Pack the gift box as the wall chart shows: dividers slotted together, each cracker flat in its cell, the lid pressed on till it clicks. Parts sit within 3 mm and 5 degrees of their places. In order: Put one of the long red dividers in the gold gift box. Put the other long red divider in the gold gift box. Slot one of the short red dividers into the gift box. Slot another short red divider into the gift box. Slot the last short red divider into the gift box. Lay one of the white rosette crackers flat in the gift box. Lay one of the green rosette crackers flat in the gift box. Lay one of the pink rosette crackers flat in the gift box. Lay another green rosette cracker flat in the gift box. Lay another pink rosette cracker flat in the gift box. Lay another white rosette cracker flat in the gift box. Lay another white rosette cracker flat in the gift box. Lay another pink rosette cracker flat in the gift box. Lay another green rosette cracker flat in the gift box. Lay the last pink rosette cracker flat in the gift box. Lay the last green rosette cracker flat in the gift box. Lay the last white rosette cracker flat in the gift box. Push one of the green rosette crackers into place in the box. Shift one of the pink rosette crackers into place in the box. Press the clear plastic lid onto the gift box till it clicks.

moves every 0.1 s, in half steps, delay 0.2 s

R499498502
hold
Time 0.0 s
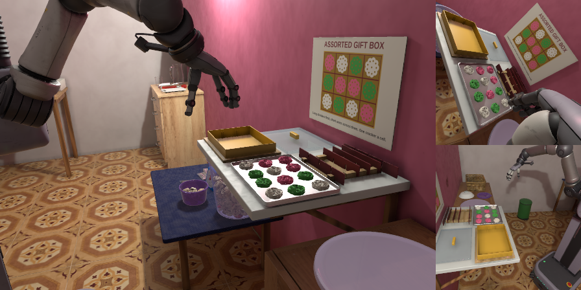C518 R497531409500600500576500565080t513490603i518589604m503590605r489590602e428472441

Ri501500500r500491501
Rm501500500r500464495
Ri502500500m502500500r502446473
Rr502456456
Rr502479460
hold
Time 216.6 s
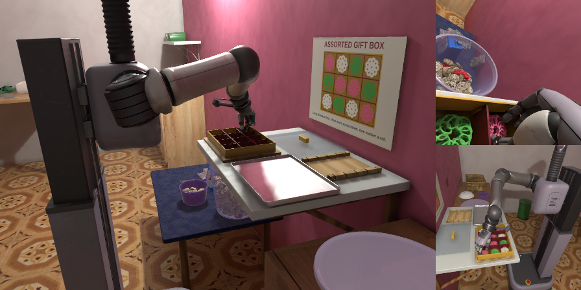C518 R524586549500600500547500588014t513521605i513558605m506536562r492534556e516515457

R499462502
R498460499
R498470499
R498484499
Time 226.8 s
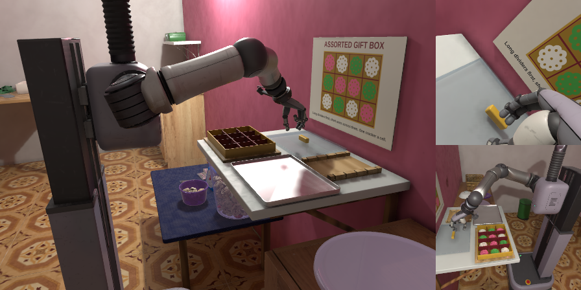C518 R566577524499600499596501529029t513518605i520560605m505560605r492534556e519511447

R529508505t500499500i500499500m500500501r500500501
Rm500500501
hold
Ri500501500
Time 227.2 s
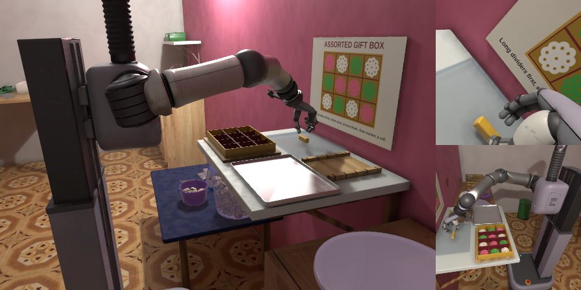C518 R574579525500600500595500530024t513521604i520558605m505558605r492534555e519517451

R497500501
hold
R497504501
R496510500
R496518500
R496526500
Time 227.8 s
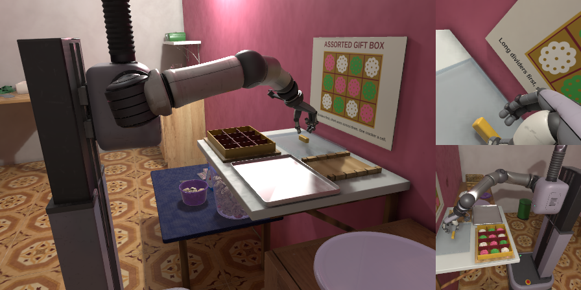C518 R575580525500600500595500530026t513520604i520559605m505558606r492534555e519518452

R497528501
R497528501
R498520499
R498512499
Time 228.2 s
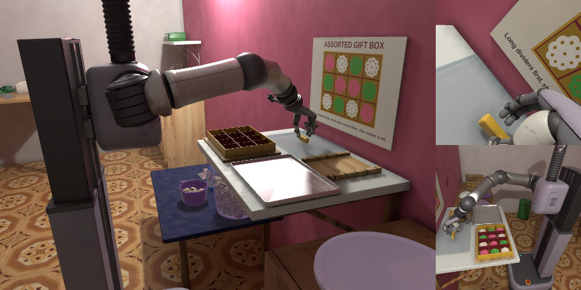C518 R574584525500600500595500530026t513520604i520559605m505558606r492534555e519520452

hold
hold
Rt500504500i500495500m500494500
hold
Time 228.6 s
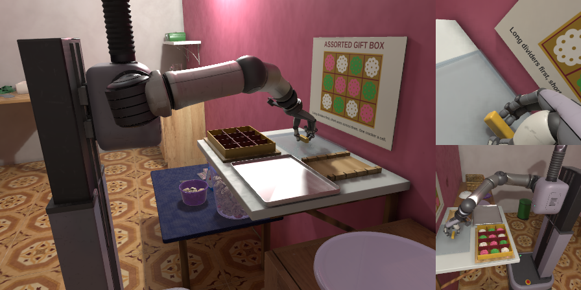C518 R574586525500600500595500530026t513520604i520559605m505558606r492534555e519521452

Rt500504500i500495500m500494500
Rt500504500i500495500m500494499
Ri500495500m500494499
Rt500504500i500495500m500499499
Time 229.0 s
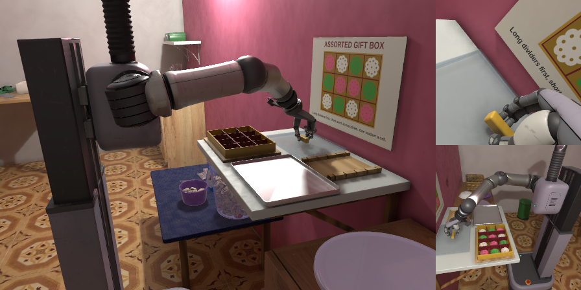C518 R574586525500600500595500530015t513524604i520553605m505552606r492534555e519521452

Rt500499500i500495500m500501500
Rt500501500i500499500m500499500
Rt500506499i499497499m500496499r500500499
Rt501512497i499495498m499493498r500500497
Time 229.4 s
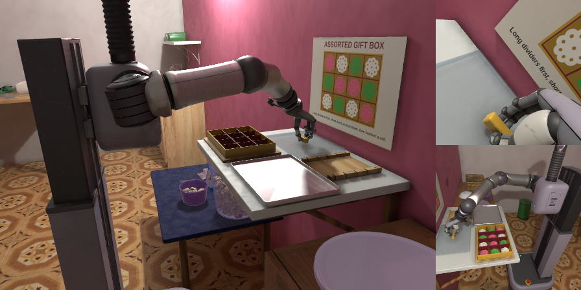C518 R574586525500600500595500530012t513525605i520550606m506550605r492534555e519521452

Rt501515495i499493497m499493497
hold
Rt501515495i499493497m500492497r500500498
Rr500500498
Rr500500498
hold
Rr500500498
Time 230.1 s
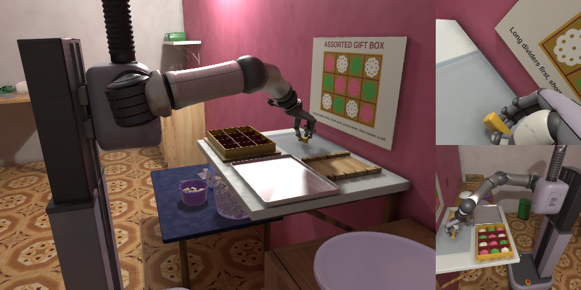C518 R574586525500600500595500530009t513527604i520549605m506549605r492534551e519521452

hold
hold
Rr500501498
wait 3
R497492501i498493498r500501499
R497486501
R497476501
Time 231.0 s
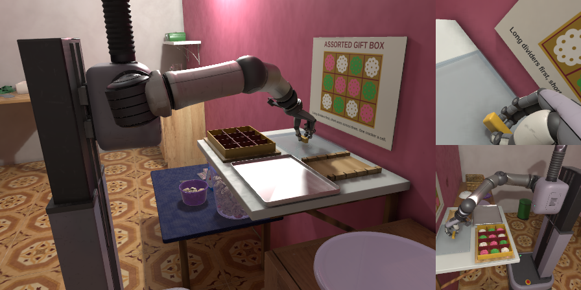C518 R574586525500600500595500530009t513527604i520549605m506549605r492535547e519521452

R498470499
R498460499
R498452499
R497448501
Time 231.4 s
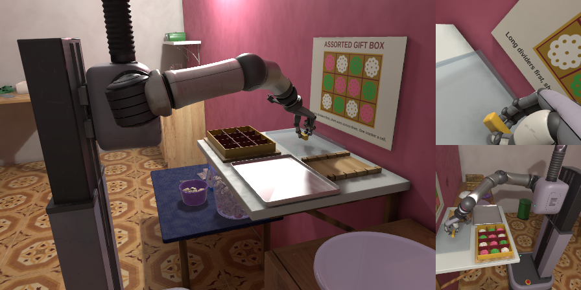C518 R574583525500600500595500530009t513527604i519549605m506549606r492536547e519520452

R497454501
R497468501
hold
hold
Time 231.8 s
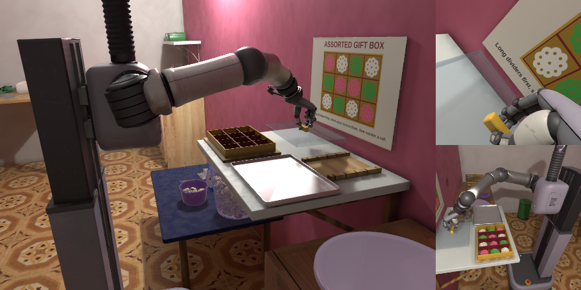C518 R574575525500600500595500530009t513527604i519549605m506549606r492536547e519516451

hold
R478496500
R455494500
R428494500
R410492498499500497500
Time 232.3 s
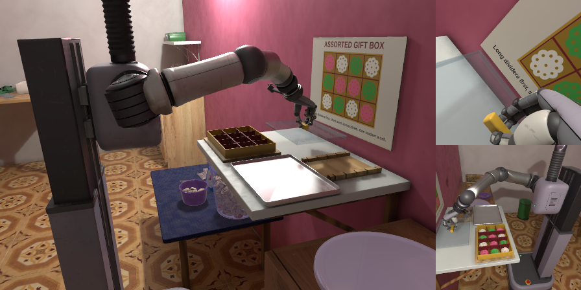C518 R574574525500600500595500530009t513527604i519549605m506549606r492536547e519515451

R391492500e494460481
R377492500
R370492501498500499500
R369492500
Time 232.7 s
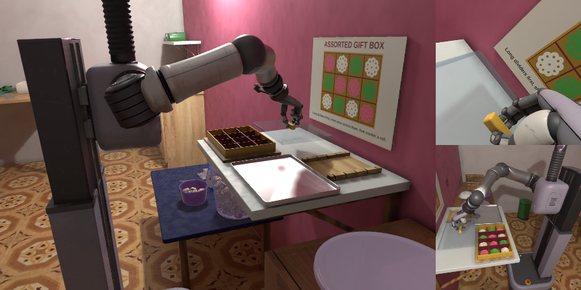C518 R560574525501600500595499530009t513527604i519549605m506549606r492536547e518508447

R368492502498500499500
R372496502
R386502500498500499500
R403508501
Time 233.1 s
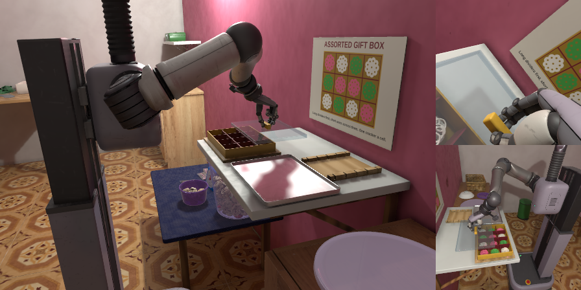C518 R536572525502600499595498530009t513527604i519549605m506549606r492536547e515500448

R424512500
R442512500
R464508500
hold
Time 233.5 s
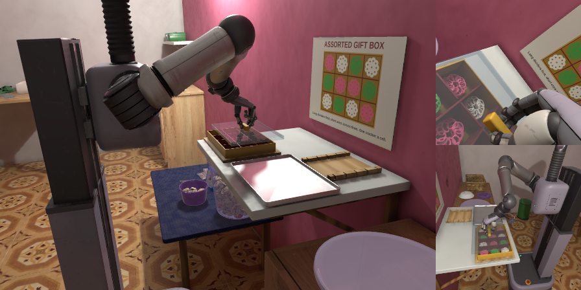C518 R521574525503600499595498530009t513527604i519549605m506549606r492536547e512498451

hold
hold
hold
hold
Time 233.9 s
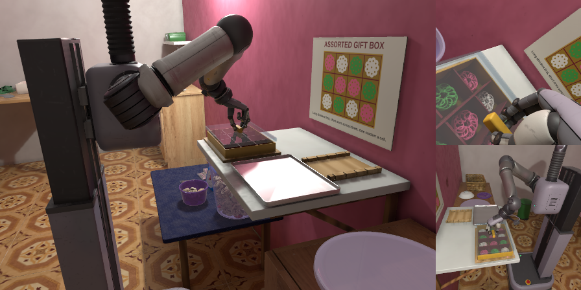C518 R517575525503600499595498530009t513527604i519549605m506549606r492536547e511498453

hold
R500500500
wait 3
R500500500
R500502500
hold
R498504499501498498500
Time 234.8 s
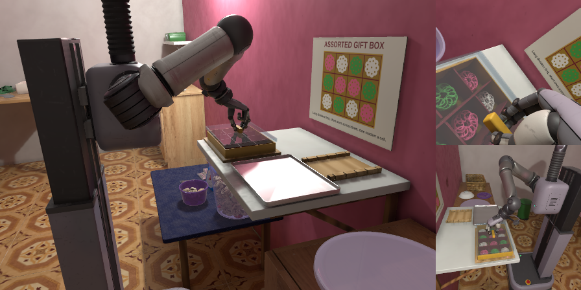C518 R517575525502600499595498530009t513527604i519549605m506549606r492536547e511498453

R498504499
R498508499
R498510499
R497510501
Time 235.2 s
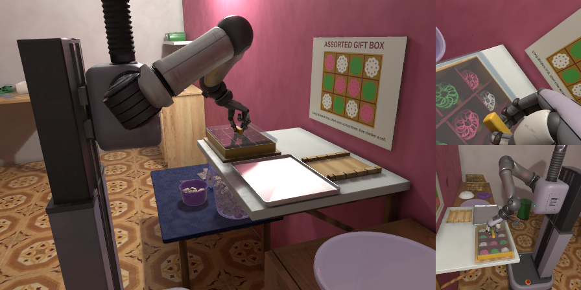C518 R517576525503600499595497531009t513527604i519549605m506549606r492536547e511498453

R499508502
hold
R500500500
hold
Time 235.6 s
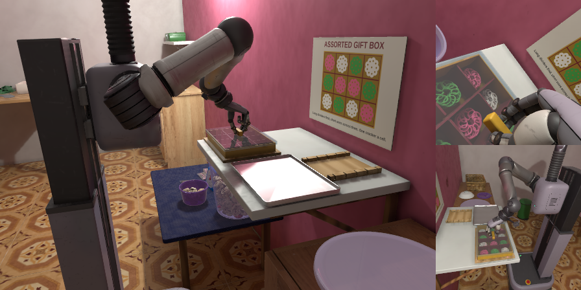C518 R517578525503600499595497531009t513527604i519549605m506548606r492536547e512499453

hold
R500502500500502500500
R500506500501502498500
R500510500
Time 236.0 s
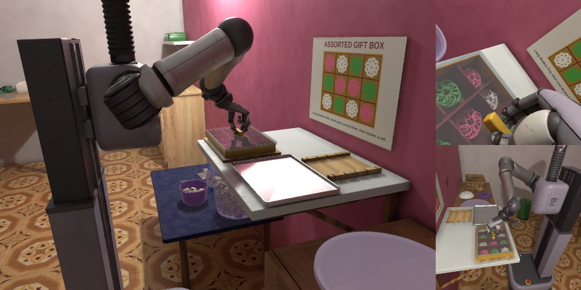C518 R517578525503600499595497530009t513527604i519549605m506548606r492536547e512499453

R499510502
R499512502
R500516500
R500518500
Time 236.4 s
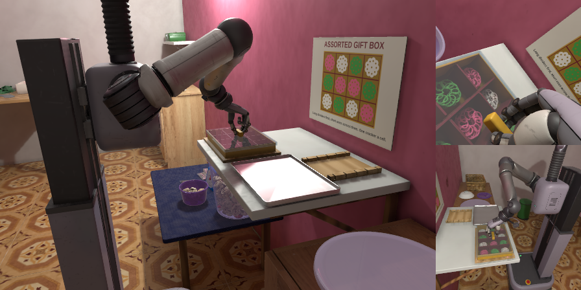C518 R518579525504600500595496530009t513527604i519548605m506548605r492536547e512499454

R500522500
R500522500499500502500
R500520500
R500512500
